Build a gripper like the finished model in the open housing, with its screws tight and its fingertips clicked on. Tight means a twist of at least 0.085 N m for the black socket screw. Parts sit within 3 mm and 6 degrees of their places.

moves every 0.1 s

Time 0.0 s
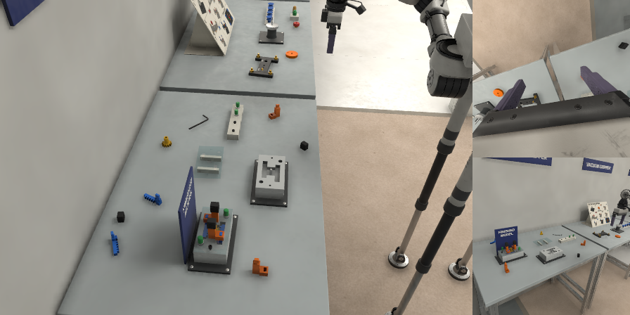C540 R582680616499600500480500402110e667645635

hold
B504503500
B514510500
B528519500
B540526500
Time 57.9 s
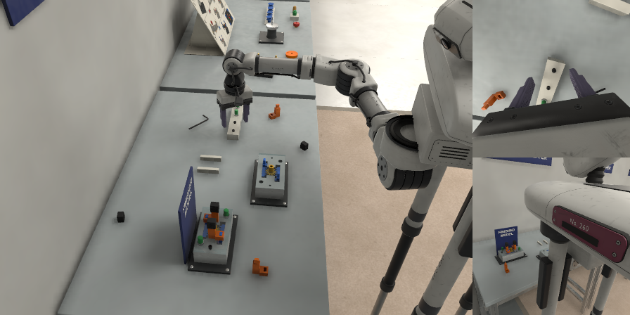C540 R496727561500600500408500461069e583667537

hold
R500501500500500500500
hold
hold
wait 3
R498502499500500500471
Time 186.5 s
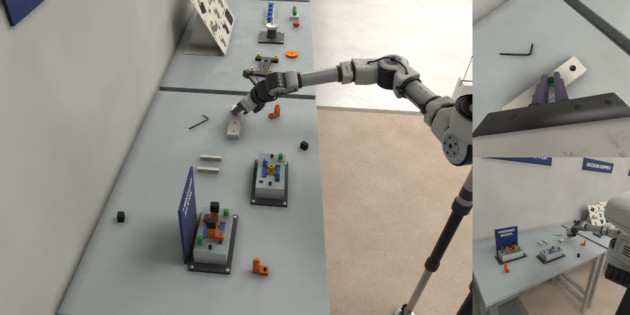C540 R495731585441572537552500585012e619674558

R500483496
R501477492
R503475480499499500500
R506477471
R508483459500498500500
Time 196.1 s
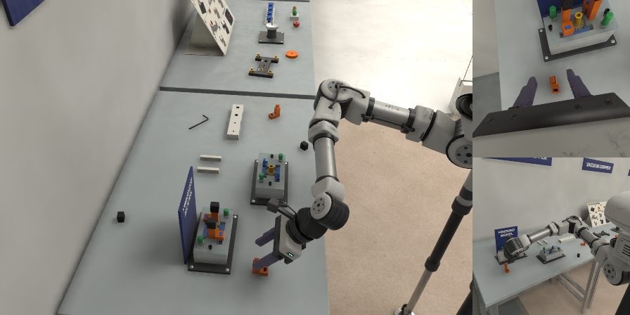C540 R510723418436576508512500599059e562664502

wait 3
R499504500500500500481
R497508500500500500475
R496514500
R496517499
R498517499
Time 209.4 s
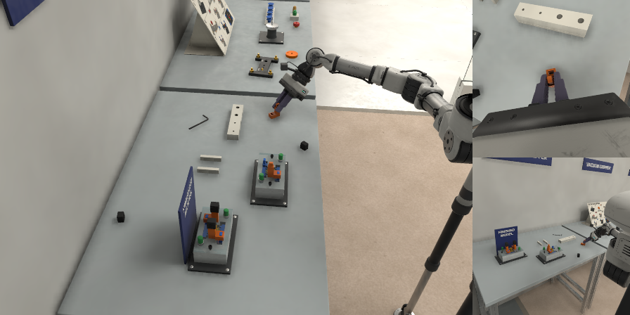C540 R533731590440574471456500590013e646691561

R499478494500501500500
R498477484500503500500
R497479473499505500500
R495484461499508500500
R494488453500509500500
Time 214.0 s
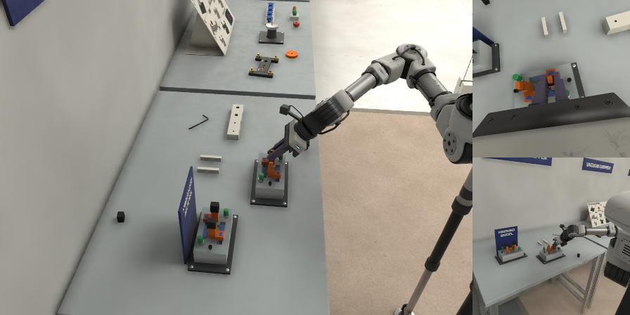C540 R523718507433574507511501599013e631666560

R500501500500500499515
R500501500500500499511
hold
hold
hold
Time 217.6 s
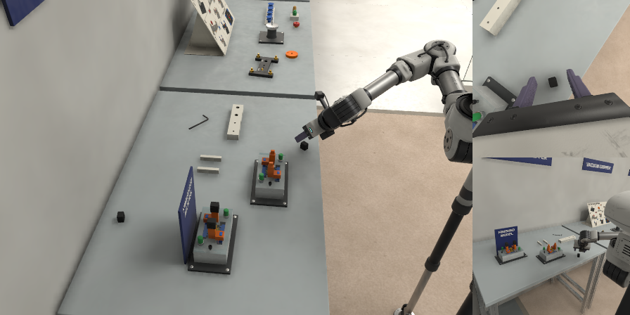C540 R554727544462579548578500562060e653664561

R499509499500497500477
R499514499500496500500
R499517499500495500500
R500517499
R500514500
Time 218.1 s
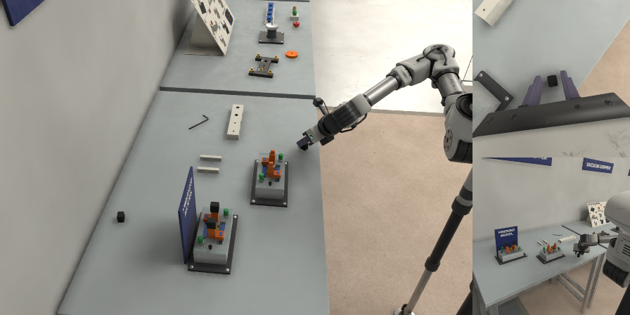C540 R554734544459579546575500567037e654667561

R500510500
R500506500
R500503500
hold
hold
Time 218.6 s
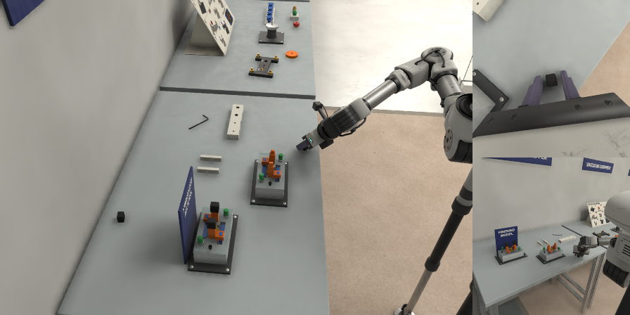C540 R554737544459579546575500567037e654669561

R500500500500500500463
hold
hold
hold
hold
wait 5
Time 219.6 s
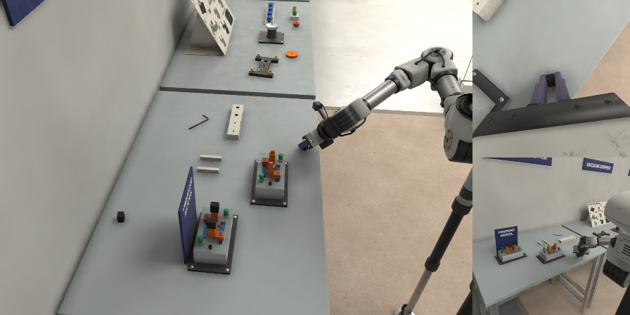C540 R554737544459579546575500567016e654669561

R500495500e499493499
R500490499
R498480496500498500500
R495473491500496500500
R490468482500492500500
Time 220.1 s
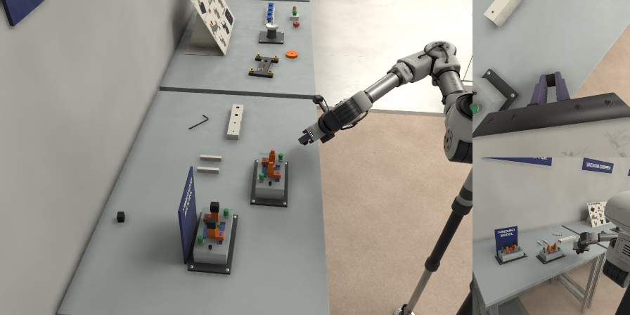C540 R553728542457579545572500569016e654664561

R484468470500488500500
R479469460499484500500
R476470454499481500500e478483497
R474473451499480501500e474485496
R474475449500479501500
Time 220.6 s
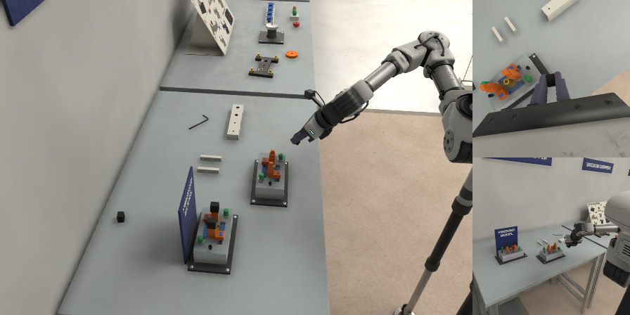C540 R542713520446579529548501588016e645656560

R475477449500479501500
R475479450499479500500
R477483452499480500500
R479488456499482500500
R484496467499487501500
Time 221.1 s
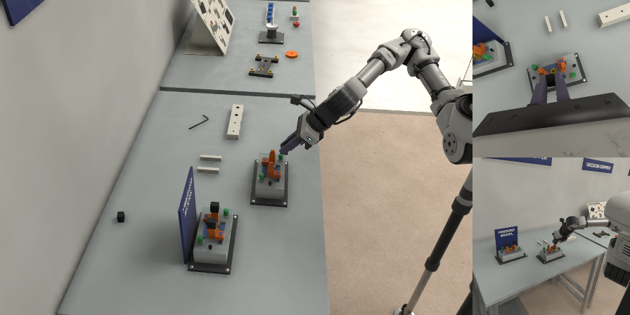C540 R530705497439579509516501599016e629653557

R489503478499491501500
R495507489500495500500
R498507496
R500505500
R500502500
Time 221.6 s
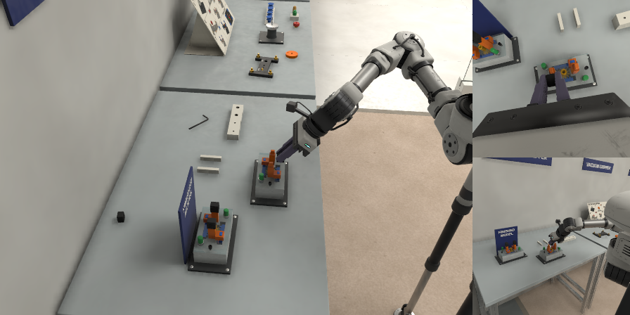C540 R528707493438579505510501599016e624655557

hold
hold
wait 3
R493501500506500495500
R485502500512500490500
R481503499515500487500
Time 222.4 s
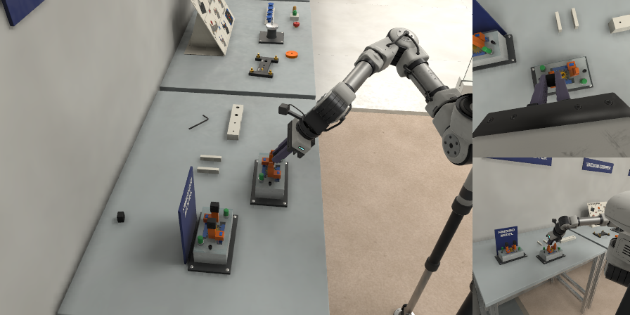C540 R524708493446583514510490599016e618651553

R482503499514501487500e456492478
R489503499510500491500e469503486
R496504499
R501504501501500500500
R503502502499500502500
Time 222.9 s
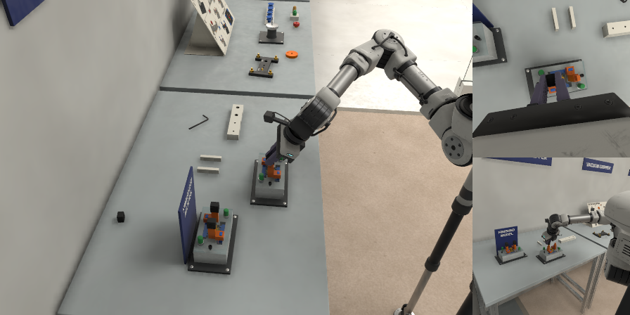C540 R521710492454586523508478597016e605649547

R502501502494500506500
R502501502488500510500
R501501502485500512500
R501502502486500512500
R500504500491500509500
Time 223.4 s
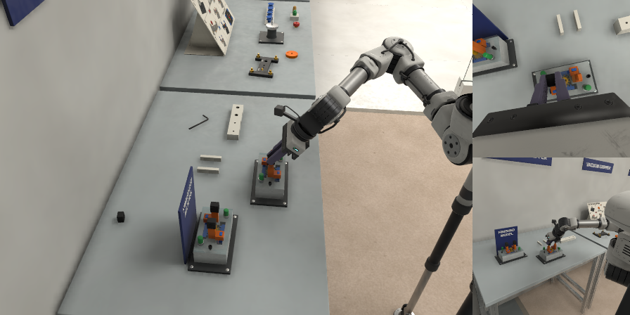C540 R521710493440579507510499599016e616659555

R500504499
R500503499499500501500
hold
hold
hold
R500503500
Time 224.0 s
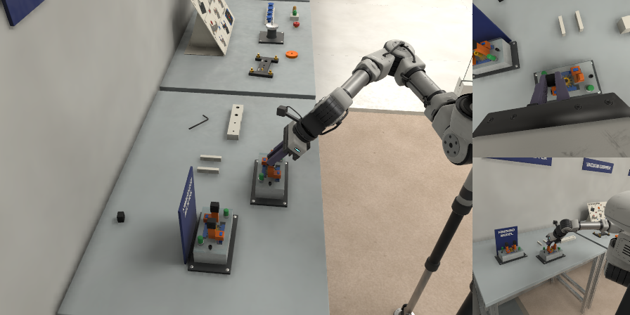C540 R521711493438578506510501599016e619661556

R500504500
R500506500
R500507500
R500509500
R500510500
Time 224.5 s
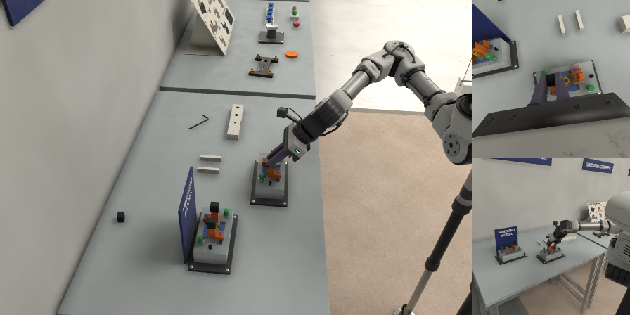C540 R522712493437578506511501599016e619662557

R499510500
R500509500
hold
hold
R499502500
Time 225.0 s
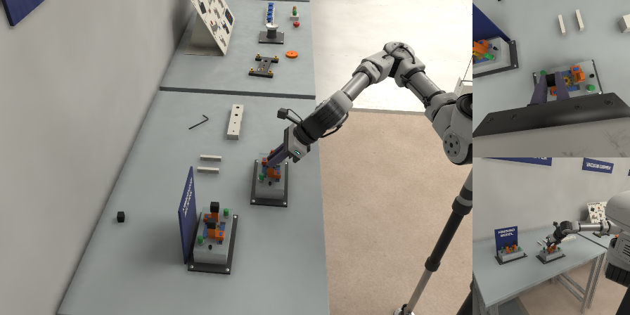C540 R522713493437577506510501599016e619663557

R499497500
R499495499
hold
hold
hold
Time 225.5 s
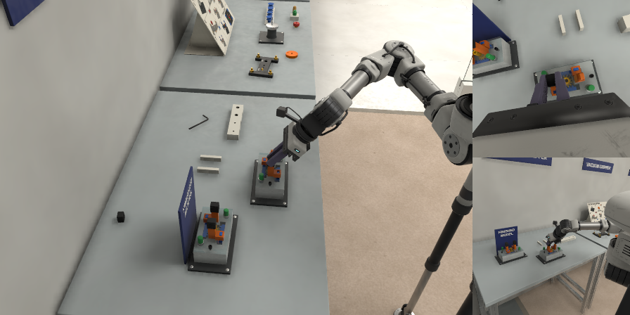C540 R521711493438578506511501599016e618662556

hold
R500503500
R500505500
R500505500
R500502500500500500515
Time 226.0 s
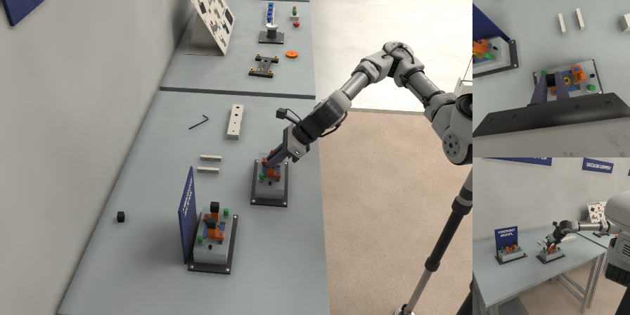C540 R521713493438578506510501599016e618663556

R500501500500500500511
hold
hold
hold
hold
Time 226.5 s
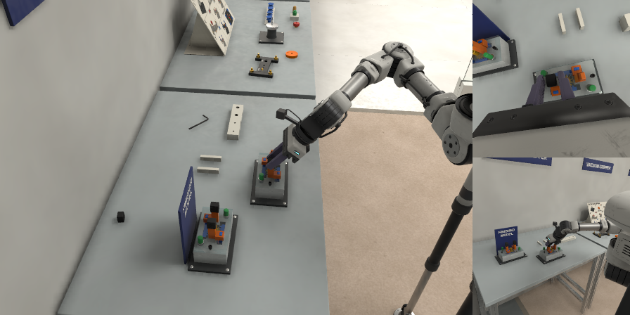C540 R521713493438578506510501599027e618663556

hold
hold
R500494500
R500487500
R500478501
R500473500
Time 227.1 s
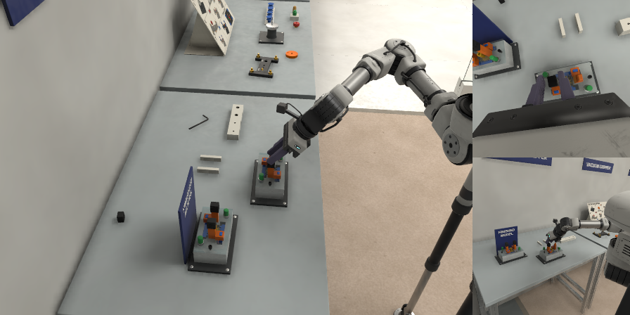C540 R521707493438578506510501599027e619660556

R500475500
R500482500
R500491500
hold
hold
hold
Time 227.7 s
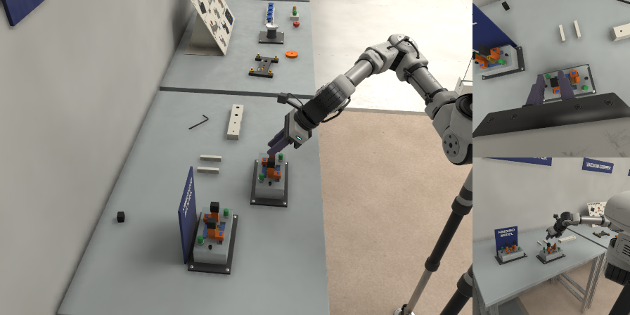C540 R522701493438578506510501599027e619657556

B504501500
B513502500
B527503500
B541504500
R498502501 B553505500
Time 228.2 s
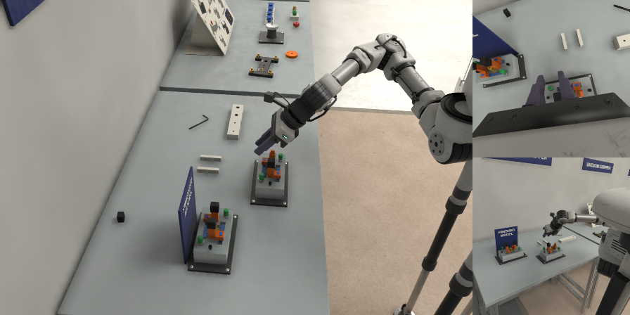C540 R510700494438578506510501599027e610657556

B561506500
B565506500
R499500500 B565507500
B562506500
B556506500
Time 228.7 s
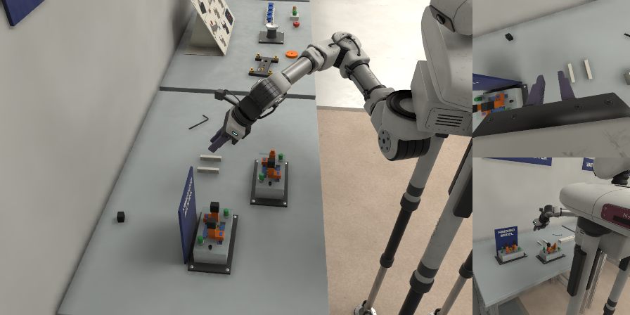C540 R480701497438578506510501599027e578657560

B546505500
B534504499
B519502499
hold
hold
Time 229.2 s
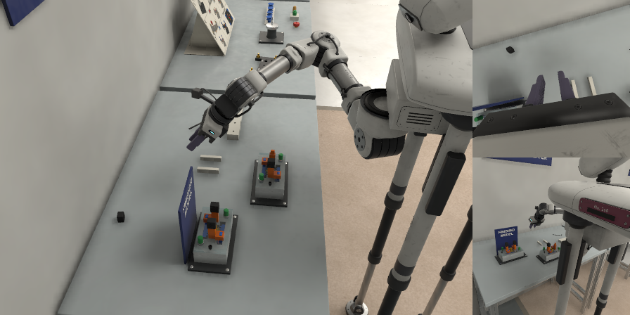C540 R465701499438578506511501599027e563657562

hold
hold
hold
hold
hold
R495498496500500499533
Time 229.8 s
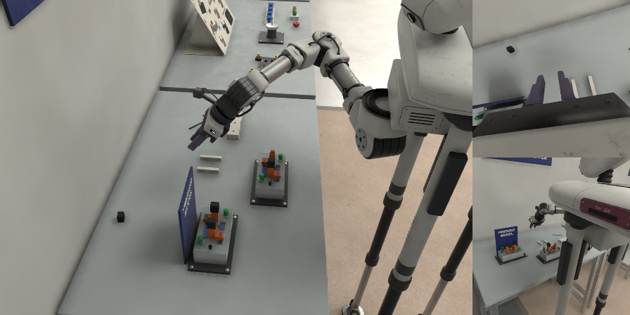C540 R466700499438578506511501599027e564657562

R489495491500499498500
R478491483500498497500
R469489477500497495500
R462491470500496493500
R458495467500496493500
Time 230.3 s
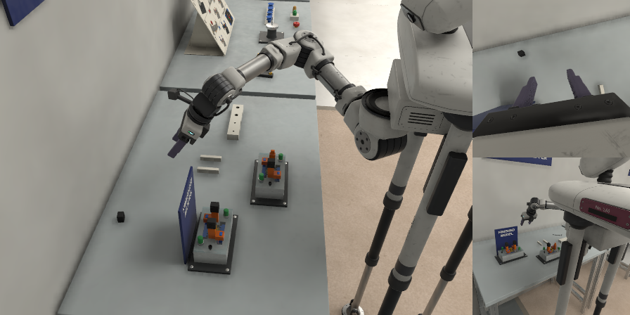C540 R451696489445583503506501600060e548653554

R456502466500496493500
R457510467500496493500
R459520468500496493500
R461527469500496494500
R463534472500497495500
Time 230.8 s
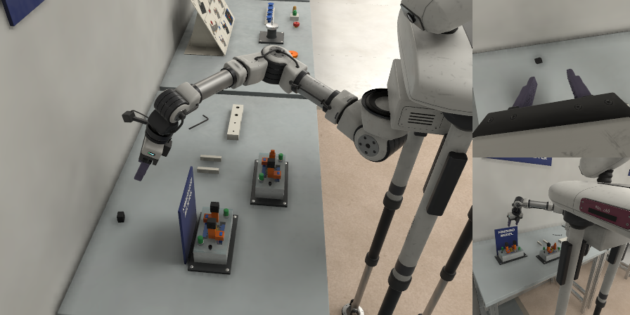C540 R430705472456590499499500600060e524656536

R465537474500497495500
R468540476501497495500
R472539479501497496500
R480536485500498497500
R487530491500499499500
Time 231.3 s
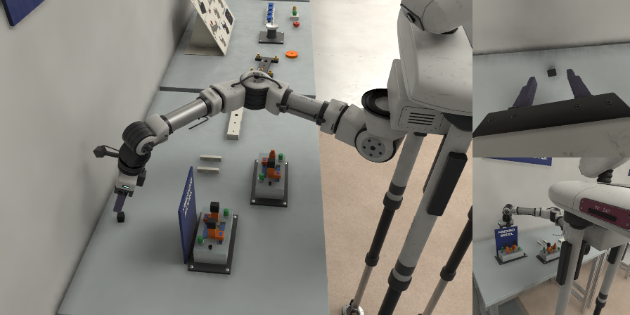C540 R417722462463593498495500600060e510667519

R493521496
R497512498
R500505501500500500500
hold
hold
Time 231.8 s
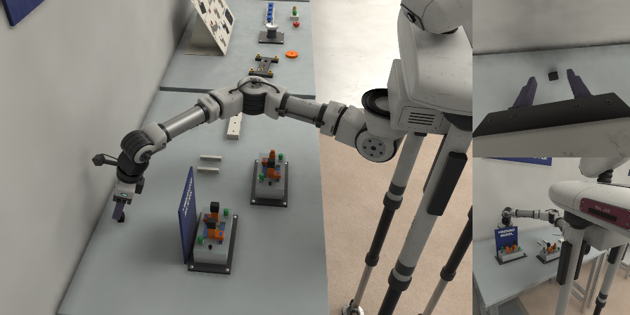C540 R415728461463593498495500600060e509670517

R500500500
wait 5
R501500500
hold
hold
hold
R500504501500500500482
R500509501
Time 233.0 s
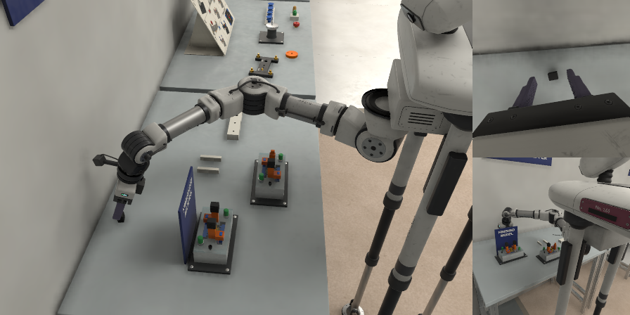C540 R415729462463593498495500600060e509670517

R500515501
R499518501500499500500
R499518501
R500515501
R500510500
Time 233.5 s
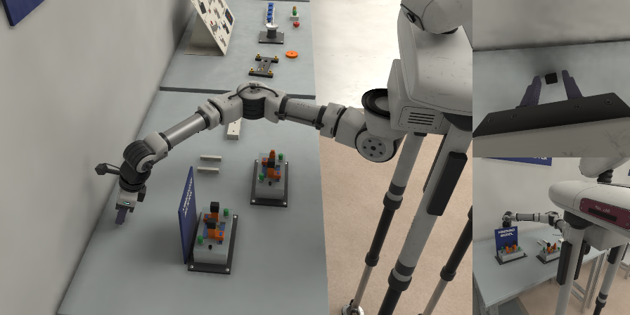C540 R415737462463593498494500600042e509674517

R500507500
hold
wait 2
R500500500500500500460
R500500500500500500460
R500500500500500500460
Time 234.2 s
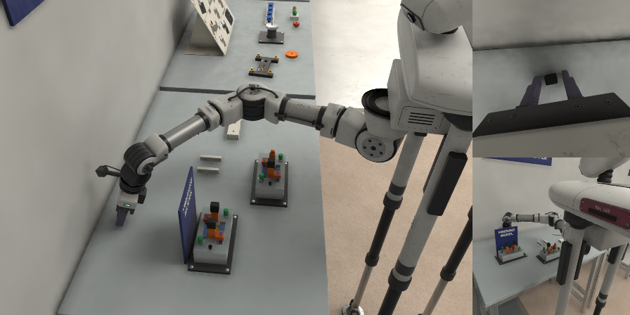C540 R415738462463593498494500600040e509675517

R500500500500500500460
hold
hold
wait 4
R500496500
R501490500
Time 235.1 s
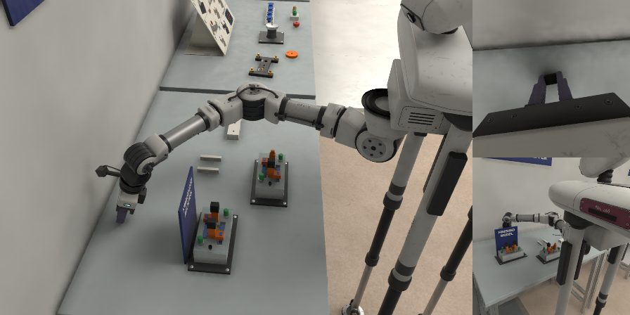C540 R415738462463593498494500600021e509675517

R502480501500499500500
R505472503500498500500
R513465506500495500500
R521461509500492500500
R529459514500489499500
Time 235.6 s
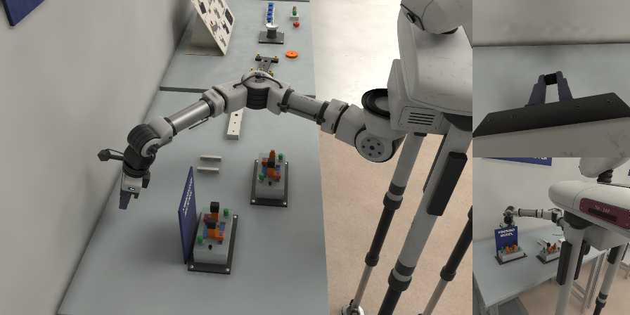C540 R420723464463593495487500599021e513667523

R534459516500488499500
R537460517500487499500
R538460518500486499500
R540462519500485499500
R541463519499484499500
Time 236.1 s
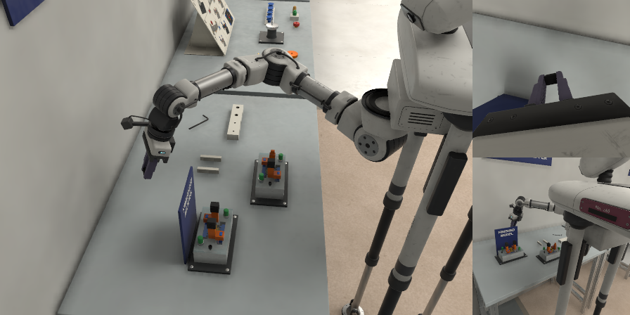C540 R438703473465593487465499594021e527658539

R542466519499484499500
R543467520500484499500
R546471521500483500500
R548475522500482500500e536505526
R549481523499481499500
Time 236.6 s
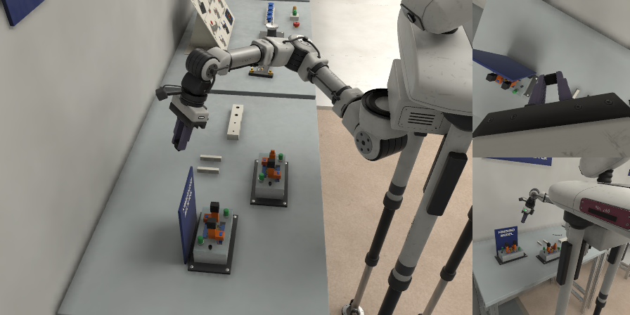C540 R459688482469593479442499582021e545656553

R550486524499481499500
R552492524499480499500
R554498524500480499500
R553506525500480499500
R552512525499481499500
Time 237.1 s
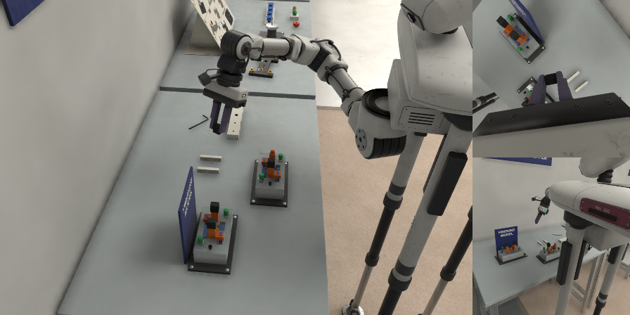C540 R485683494477593470419499558021e566665564

R551517524499481499500
R551521524499481499500
R550525523500482499500
R548527523500482500500e549528503
R544529521500483500500e550520500
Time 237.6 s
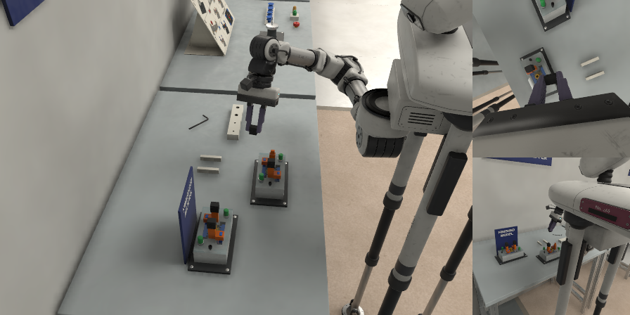C540 R510693505487593464405499530021e589681568

R540529520499485499500e548513497
R530527515499489499500e541506496
R520524510500493499500e528505496
R510517504
R504511501
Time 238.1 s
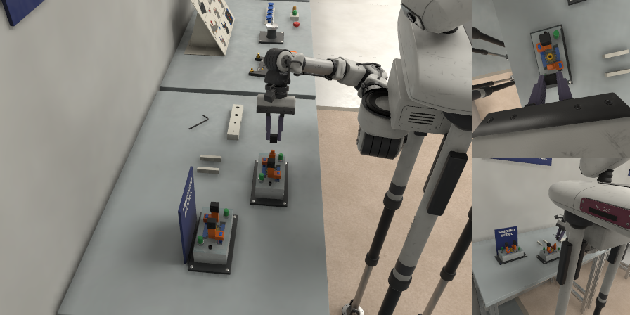C540 R526707513496592462401499510021e606686566

hold
hold
hold
hold
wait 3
R498501496494500496500
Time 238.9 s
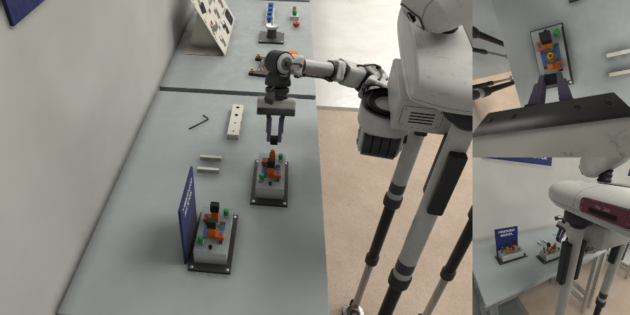C540 R526708513496592462401500510021e607687566

R497502491487500492500
R496503488484500489500
R496503489485500490500
R497504493491500493500
R499504497
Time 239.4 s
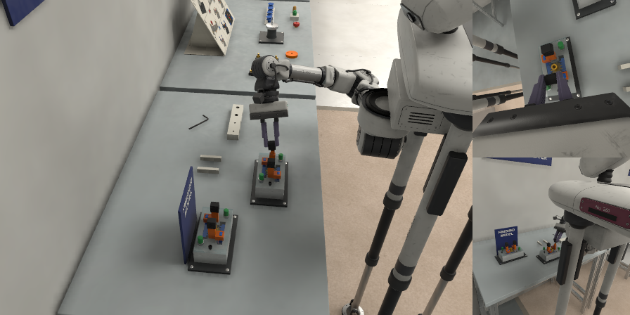C540 R524710508509582443402517508021e601692566

R501503498
R502502498501500501500
R502501498506500504500
R502501498513500508500
R501502499517500510500
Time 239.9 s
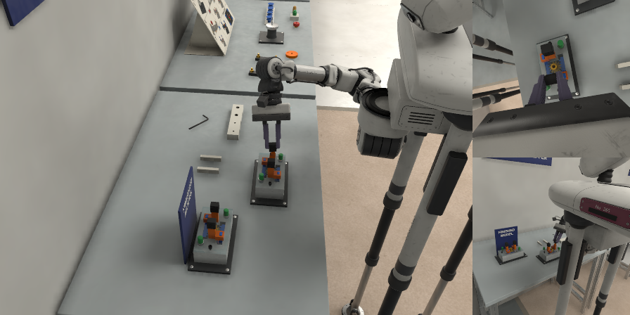C540 R525710507503588453401508510021e602690566

R501503499516500510500
R500504500511500506500
R500506500
R500506500502500500500
hold
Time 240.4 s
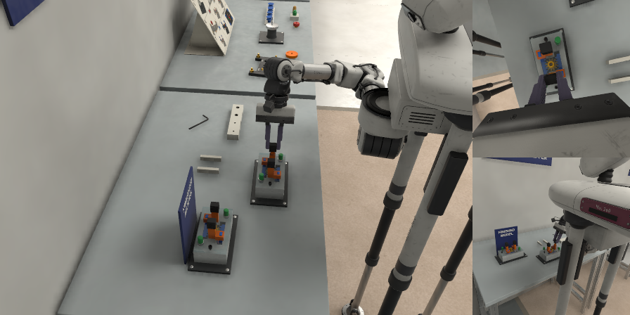C540 R525711507495593464401499511021e603686567

hold
R500504500
R500501500
R500498502
R501494505
R501494510
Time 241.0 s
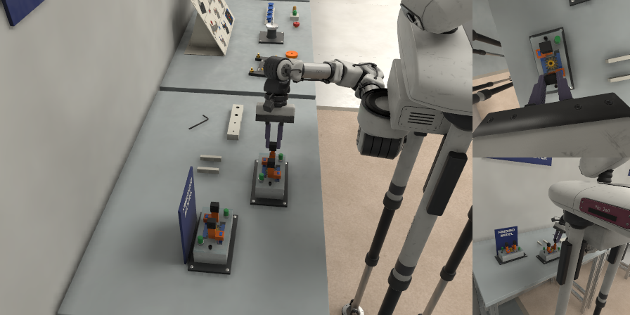C540 R525710508496594465401500511021e603685567

R502496515
R501498515
R501499512
hold
R500500502
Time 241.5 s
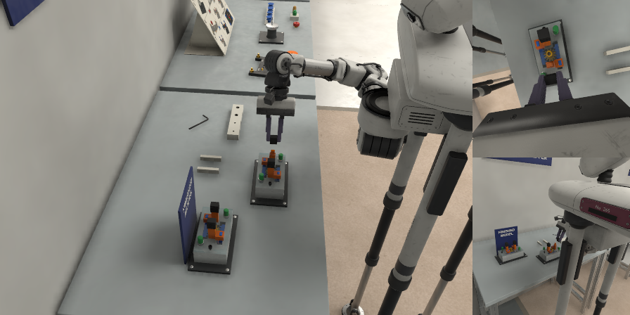C540 R526708514496593465401500511021e606686566

hold
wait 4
R499502494494500496500
R498504488489499492500
R497506485486499489500
R497506486487500489500
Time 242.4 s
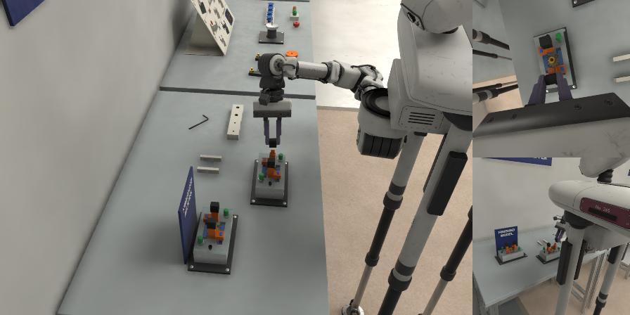C540 R525710510504588454401510509021e602688567

R499506491492500493500
R500505497
R501505499500500500500
R502505498501500501500
R502506497507500504500
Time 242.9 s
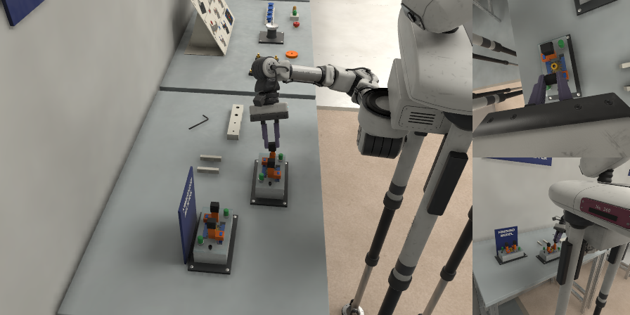C540 R525710508509584447402516509021e600691566

R502506498514500507500
R502507498518499509500
R502508499517499509500
R501510499512500506500
R501512500507500502500
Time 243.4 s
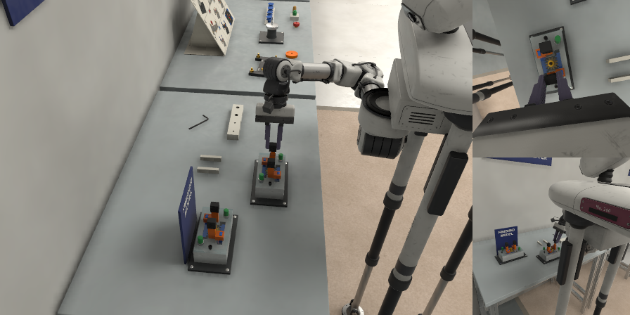C540 R525711507496594467401499511021e602685567

hold
hold
hold
R501510499
R501508499
R501505499
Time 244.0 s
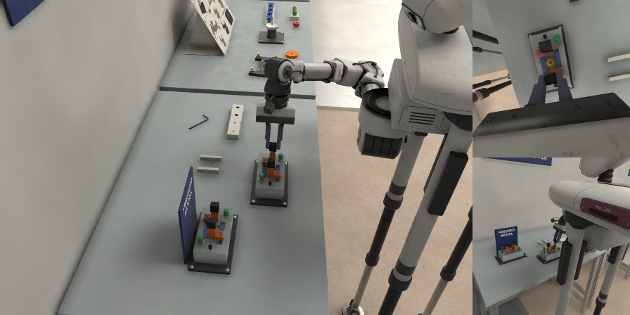C540 R525711508495595469401499511021e602684567

R501502500
R501500504
R501499508
R502498512
R502499514
